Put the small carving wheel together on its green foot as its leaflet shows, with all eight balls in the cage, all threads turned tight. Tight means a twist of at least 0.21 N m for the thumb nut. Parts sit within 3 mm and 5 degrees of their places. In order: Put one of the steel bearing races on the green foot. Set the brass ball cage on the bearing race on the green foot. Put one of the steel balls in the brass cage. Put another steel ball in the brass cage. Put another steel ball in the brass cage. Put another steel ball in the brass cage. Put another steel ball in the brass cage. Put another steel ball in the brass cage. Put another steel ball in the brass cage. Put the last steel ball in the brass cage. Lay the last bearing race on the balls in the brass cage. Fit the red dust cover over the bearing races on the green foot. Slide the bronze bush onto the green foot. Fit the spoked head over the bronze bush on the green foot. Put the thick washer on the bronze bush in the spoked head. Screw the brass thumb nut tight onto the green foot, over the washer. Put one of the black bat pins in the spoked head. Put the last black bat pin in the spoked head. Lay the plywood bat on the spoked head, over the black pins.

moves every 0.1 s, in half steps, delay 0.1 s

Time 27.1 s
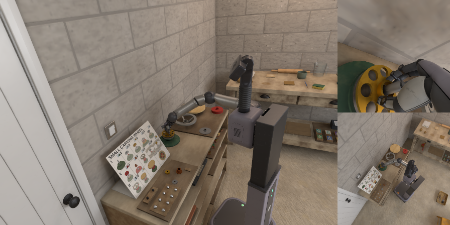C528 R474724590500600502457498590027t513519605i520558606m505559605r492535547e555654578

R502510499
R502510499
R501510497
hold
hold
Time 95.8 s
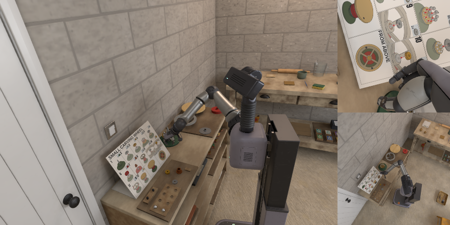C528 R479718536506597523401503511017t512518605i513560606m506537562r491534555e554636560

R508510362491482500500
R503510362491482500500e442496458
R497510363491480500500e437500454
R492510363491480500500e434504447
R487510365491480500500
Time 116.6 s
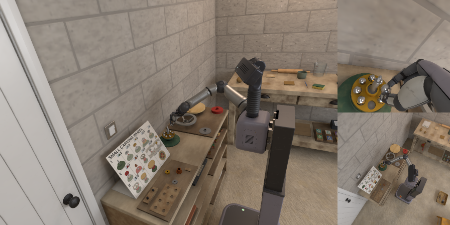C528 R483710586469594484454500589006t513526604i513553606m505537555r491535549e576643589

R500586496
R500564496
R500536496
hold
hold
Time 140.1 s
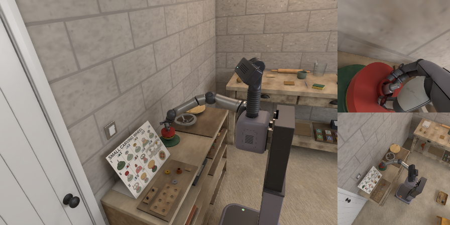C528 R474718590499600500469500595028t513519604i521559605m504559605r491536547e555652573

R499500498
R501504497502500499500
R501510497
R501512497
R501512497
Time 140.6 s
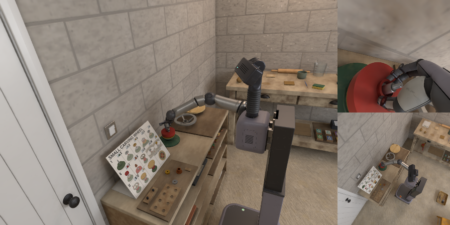C528 R474720590501600501469499595028t513519604i521559605m504559605r491536547e554654572

R501510497i497486496m501487495
R501510497
hold
Rt501519495i499490498m500491497
Rt501520495
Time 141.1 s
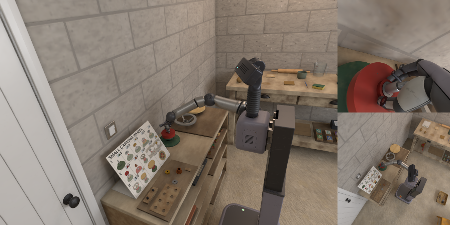C528 R474722590501600501469499595028t513518605i519559605m506559605r491536547e554655572

Rt501521494i499489497m499490496
hold
Rt501522494m499489496
hold
R502500499t500510498i499495499m500495499
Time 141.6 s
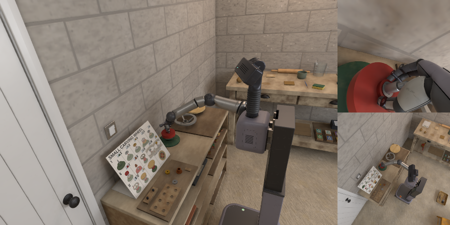C528 R474722590501600501469499595028t513518605i520559605m505559605r491536547e554655572

Rt500499500i500501500m501500500
Rt500498500i500502500m500502500
R501498497t500498500i500503500m500503500
R501486497500496500500t500497500i500504500m500504500
R501466497500490500500t500492500i500507500m500507500r500499502
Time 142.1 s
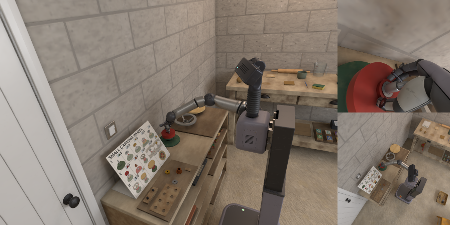C528 R474722590501600501469499595034t513516605i520562605m505562605r491536547e554655572

R501436497500480500500t500494500r500498505
R502408495500470500500r500498505
R504402480500462500500r500499505e540444526
R507414462500458500500t500501500r500500504e539450524
R511446431500456500500t500501500e533462520
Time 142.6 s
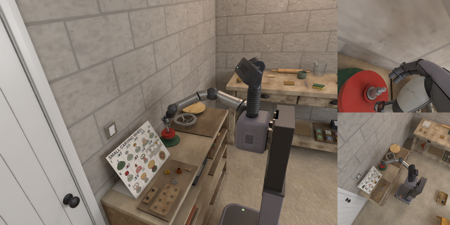C528 R475704587500600501448499585046t513509605i520568605m505568605r491534554e561644576

R516482405500456500500
R518512384500456500500
R520528375499456498500
R520534370499456498500e496496491
R520536370497456499500e491500489
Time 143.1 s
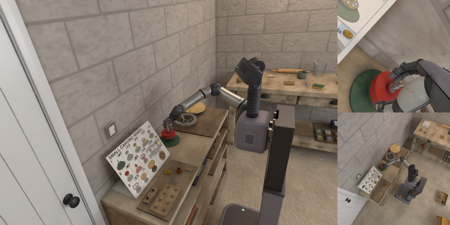C528 R478706563500600502422499563045t513510605i520568605m505569605r491534555e563639577

R520536370497458499500e484504483
R520536370498458501500e479504479
R523536371500458500500e475508474
R523536371500456500500
R521536372499456498500
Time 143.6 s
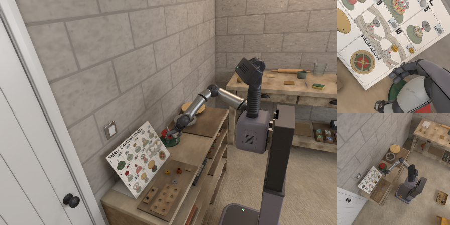C528 R483713538500600501407499537045t513510605i520568605m505569605r491534555e560640573

R521536372499458498500
R521536372499458498500
R520536370498458501500e463526453
R519544382498458501500
R517554398498458501500
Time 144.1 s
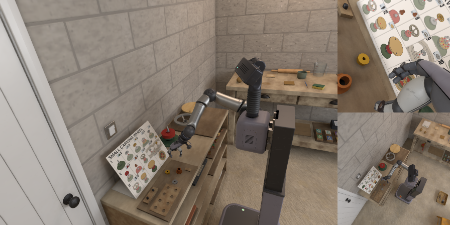C528 R488722507500600501400500502045t513510605i520568605m505569605r491534555e551644561

R513560428500464500500
R508560459500472500500
R503546483500484500500
hold
hold
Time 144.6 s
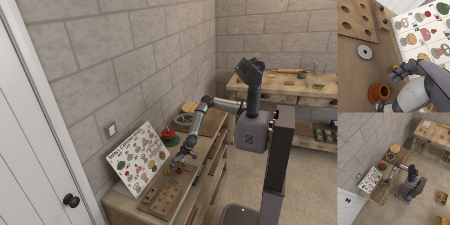C528 R490734497500600501401500483045t513510605i520568605m505569605r491534555e547650557

hold
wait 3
R498500501
hold
hold
hold
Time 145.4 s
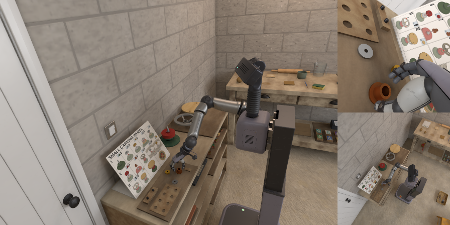C528 R489734498500600501401500483045t513510605i520568605m505569605r491534555e547651557

R504508500498498501500t500505500i500495500m500495500
R509514500
R509514500t500505500i500495500m500495500
Rt500504500i500495500m500495500
R502502499t500504500i500495500m500495500
Rt500504500i500495500m500495500
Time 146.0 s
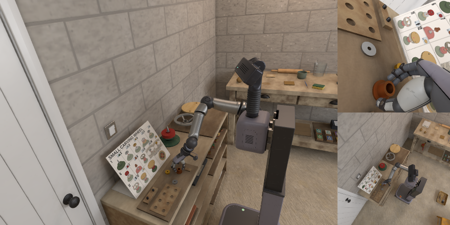C528 R490736498500600500402500482034t513516605i520562605m505562605r491534555e547653557

Rt500505500i500495500m500495500
Rt500505500i500495500m500495500
Rt500505500i500495500m500495500
Rt500505500i500495500m500495500
Rt500504499i500498499m500498499
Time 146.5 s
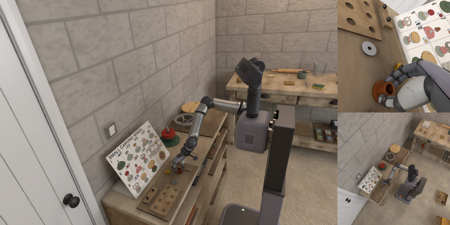C528 R490736498500600500402500482021t513521605i520555606m505555606r491534555e547653557

Rt501513496i499495498m500495497r500500499
Rt502520493i498491497m500492496r500500497
Rt502521493i498490497m500491496
Rt502521493i498488496m499490496
R500496500r500500498
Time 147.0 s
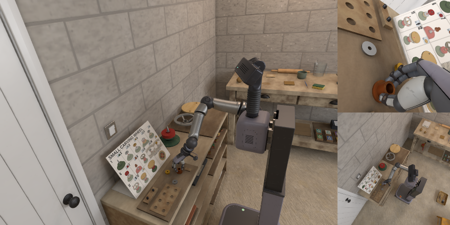C528 R491736498500600500402500482018t513524604i520555605m506554605r491534552e547653557

R500482500r500500498
R500464504r500500498
R497444523
R493432547r500501498e529460540
R487434578e541460556
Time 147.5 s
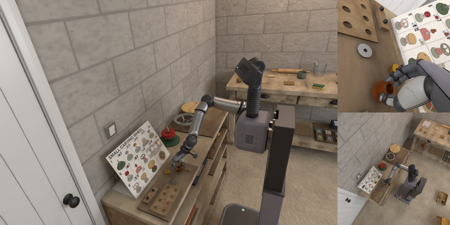C528 R490731499500600500402500482017t513524604i520555605m504553605r491534550e548649559

R485444601
R483452618r500501498
R482454620
R480454621
R480454619e550496556
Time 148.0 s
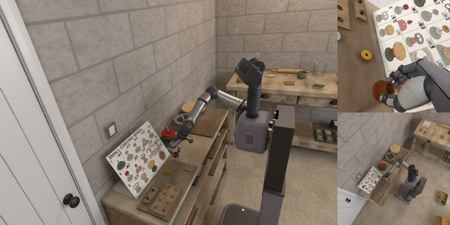C528 R486718524500600500402500482017t513524604i520555605m504553605r491536547e561641574

R480454619e546506554
R482456620e543514551
R482456620e538518544
R481454618e533522540
R481454618502498499500
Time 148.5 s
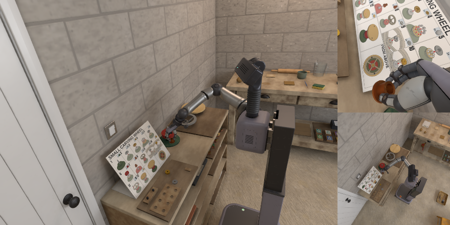C528 R481710548500600499402500482017t513524604i520555605m504553605r491536547e568642584

R481454618
R480454619
R481458618t501520493r500501500
R481472612
R485492601
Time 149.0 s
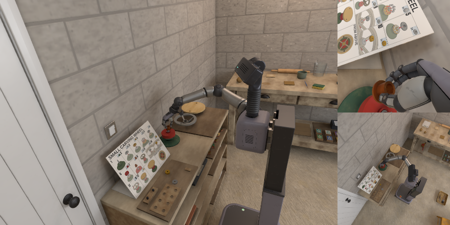C528 R476699578501600500402500481017t513524604i520554605m504553605r491536547e572649589

R489516569
R495532533
R499530507
hold
R501502497
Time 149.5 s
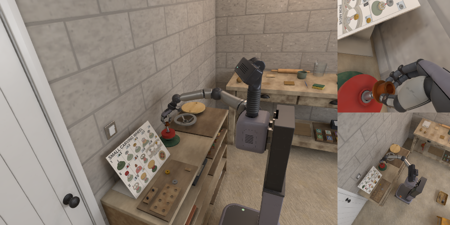C528 R474703589500600500402500481017t512524604i520554605m504553605r491537547e570653589

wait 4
R502496495
hold
R502496495
hold
hold
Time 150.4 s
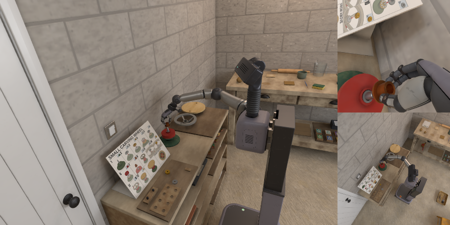C528 R474704589500600500402500481017t512524604i520554605m504553605r491537547e570653589

hold
R500502500499500503500e502510504
R501510502498500505500e506518508
R502522504
R500530500
R501532497
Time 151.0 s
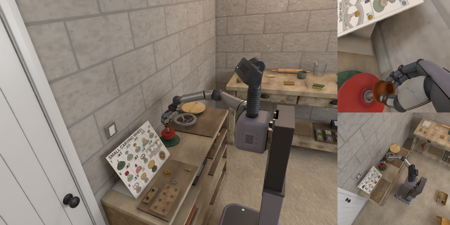C528 R474706590498600499402498481017t512524604i520554605m504553605r491537547e571655590

R501530497
R501534497
R501538497
R501534497
R501522497
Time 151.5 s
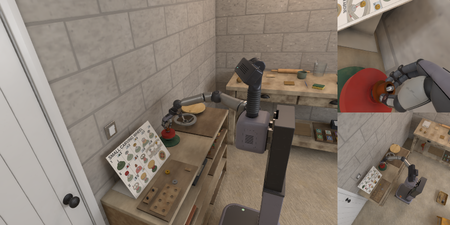C528 R474715590498600499402498481017t512524604i520554605m504553605r491537547e570660590

R501508497
hold
hold
R500500496t501516495i499491497m500493498
Rt500505499i500497499m500498499
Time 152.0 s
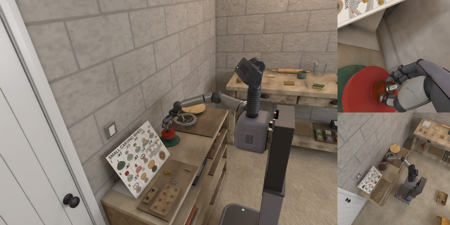C528 R474717590498600499402498481017t512524604i520554605m504553605r491537547e570660590

R501498497t500499500i500501500m500501500
R503494497t500498500i500502500m500502500
R504484498t500497500i499503500m500503500
R503470501t500496500i500504500m500504500
R508452507t500493500i500507500m500507500r500499504
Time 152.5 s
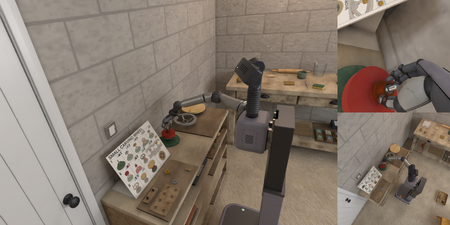C528 R474715590498600499402498481025t512520604i520558605m504557605r491537547e570659590

R514442516i500505500m501506500r500497505
R519444522t501497500r500498506
R520454524m501502500r500499504
R514472516r500500503
Rr500500502
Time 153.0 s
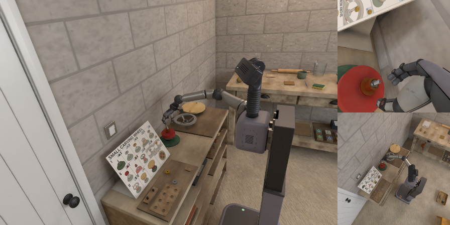C528 R477705595498600499402498481035t513515604i520563605m505563605r491534554e574655592

hold
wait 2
Rt500497500i500504501m500502500r500499501
Rt500490501i499512501m500508501r500498512
Rt500481500i498520500m499517501r499510535
Rt500479499i498520499m498522500r498537544
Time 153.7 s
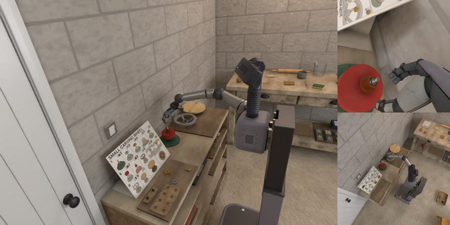C528 R477704595498600499402498481048t513509605i519572606m505569606r492532563e574655592

Rt500484498i498511498m498518499r498552533
Ri499506498r499542512
Rr500524500
Rr500511498
R501494497t500503501i500498500m500496500r500499499
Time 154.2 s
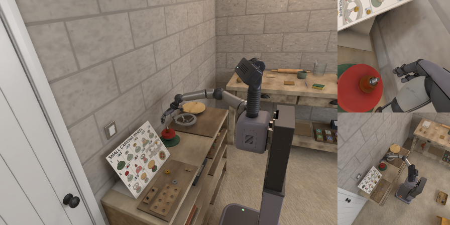C528 R477704595498600499402498481080t513490603i517586605m503590605r489588603e574655592

R503480501500506500500t500504501i500496500m500495500r500497499
R509466509502512499500i500498500r500496500e513488505
R526472532502520499500t500506501m500495500r500496500e528486514
R544490559500524500500t500506500m500495500r500496500
R559514581499528498500t500504500i501503498m500495500
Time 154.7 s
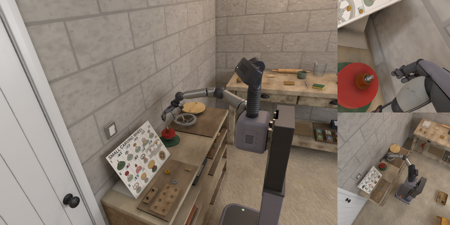C528 R480700599498600500401498489072t513496605i517579607m503583605r490582602e576653593

R566528591499528498500t500502500i501505499m500499500
R568536592501528497500t500511501i500499500m500497500
R568538592502528499500t499500500i500502499m500499500
R568538592502528499500t500498500i500501499e549520521
R568540592500528500500t500495499i500501499
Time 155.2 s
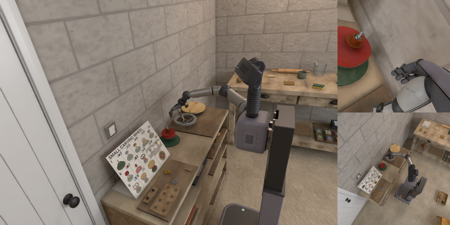C528 R494707619499600500401499511064t512503605i518580606m503579605r490581602e587653598

R567538595500528500500t500501500i500502500m500499500
R566542591502528499500t500511500i500496501m500497500
R559548581502528499500t500501500i500501500m500500499
R548558566502526499500t500505500i500496500m500499500
R532560542499520498500t500493499i500500499m500502500
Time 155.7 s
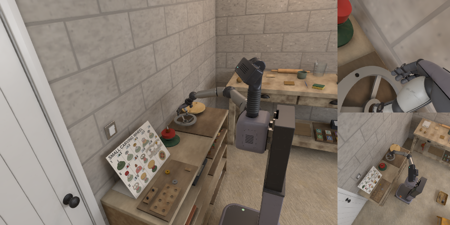C528 R508717640499600500405499532061t512505605i518581606m503578605r490581602e595658602

R515554519499514498500
R504534505502508499500
Rm500501500
Rt500499500
hold
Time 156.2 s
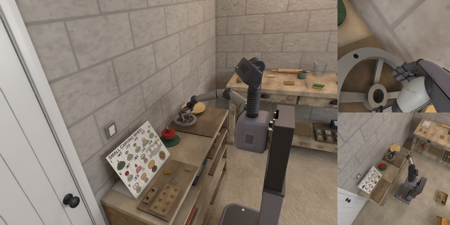C528 R510726644500600501408500540067t512499604i518580606m503579605r490581602e595661602

hold
R502516499
R503534501498500501500
R502546504
R502544504
R501530502
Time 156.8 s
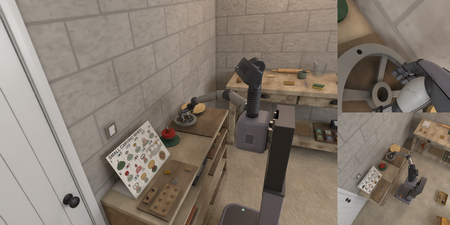C528 R511731645500600500408500540068t512499604i518580606m503580605r490581602e594664602

hold
hold
hold
R501506497t500505500i500497500m500496500r500496500
R501514497t500506500i500496500m500495500r500495500
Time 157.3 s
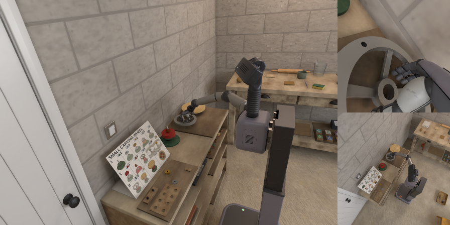C528 R511735645500600500408500540067t512499604i518580606m503579605r490580602e593666601

R501514497t500506500m500495500r500495500
Rt500506500i500496500m500495500r500495500
Rt500506500m500495500r500495500
Rt500505500i500496500m500495500r500495500
Rt500505500i500496500m500495500r500495500
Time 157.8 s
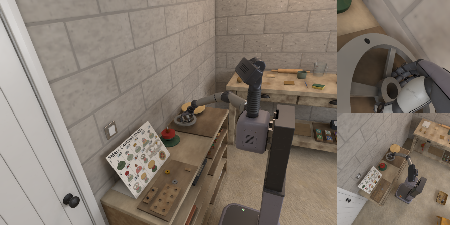C528 R511738645500600500408500540051t513509604i517574606m504571605r490572602e592667601

Rt500505500i500496500m500495500r500499500
Ri500496500m500499500r500501500
Rt500499500i500496500m500501500r500501500
Rt501512498i500495499m500496499r500498500
Rt502526494i500487498m500491498r500496500
Rt503536488i500481496m500487497r500494499
Rt502533489i500482497
Rt501534488i500480497m501485497r500494499
Rt501534488
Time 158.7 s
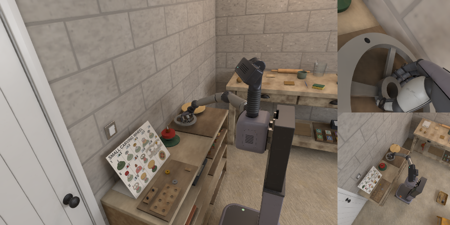C528 R511738645500600500408500540038t514516604i516567605m503567605r490570602e592667601

Rr500493500
Rt501535487i501483496
hold
R501496497
R501490497e506502499
R501482497e508498503
R501474497e508492503
R498462496e508488503
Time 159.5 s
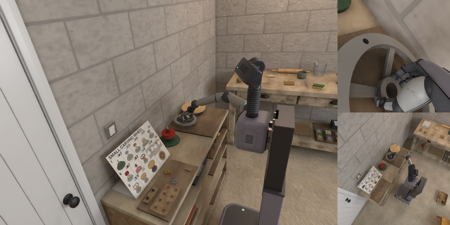C528 R511737645500600499408500540038t514515604i516565605m504567606r491570602e593667601

R494446487t500535487i501484497m500486496r499494499
R487428475
R469420451
R452422423
R438430403
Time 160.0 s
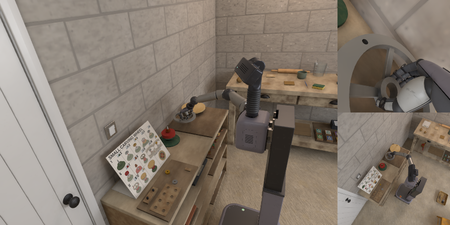C528 R509726642500600500408500540038t514515604i516565605m503567606r490570602e595662602

R432434395
R431436393e465460481
R431438393
R433438392500498500500t499535487
R431438393
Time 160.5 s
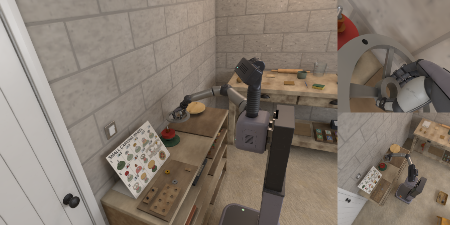C528 R493712618500600500408500540038t514515604i516565605m503567606r490570602e585650597

R431436393
R431438393e442470458
R435452396
R441470404501500502500
R458502431
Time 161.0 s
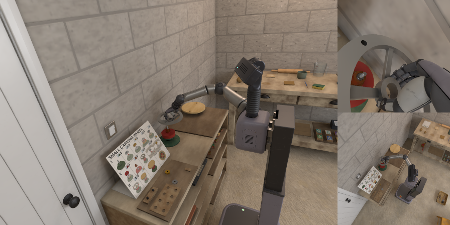C528 R478701594500600500408500539038t512515604i516565605m503567606r490571602e572643587

R478526462
R494528487
R501514497
hold
hold
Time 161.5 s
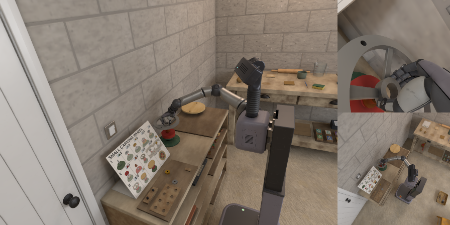C528 R473705588500600500408500539038t512515604i517564605m503567606r490571602e569644585

hold
R504494498497504503500
R506498499494508507500
R506506499494508507500
R504514498498506505500
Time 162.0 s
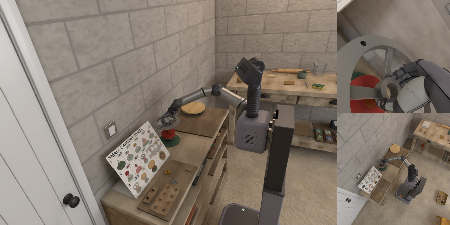C528 R474706588497600497409499542038t512515604i517564605m503567606r490571602e570644586

R501520497
R500520496
R502512495
R503502497
hold
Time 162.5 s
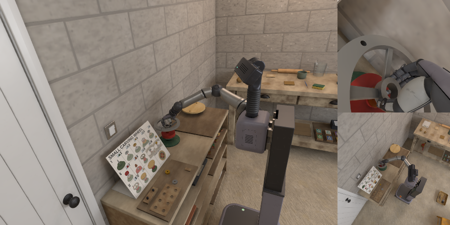C528 R474710588496600497410497543038t512515604i517564605m503567606r490571602e569645586

hold
hold
Rt501535487i502485497r498493499
R502494495502500499500
Re499508503
R500498496
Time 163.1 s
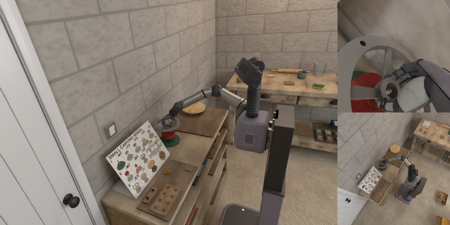C528 R474710588496600497410498543037t512515604i518564605m503567606r490570602e569645586

R501504497
R501506497500500500500t502535487m501485495
R503508497
R503512497
R503518497
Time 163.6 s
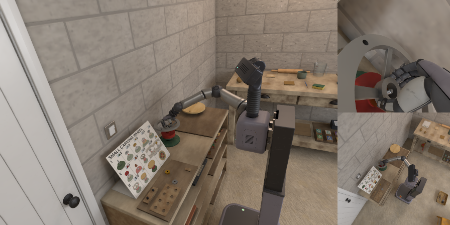C528 R474711588495600498410497543037t512516604i518564605m503567606r490570602e569647586

R501496497
hold
hold
hold
hold
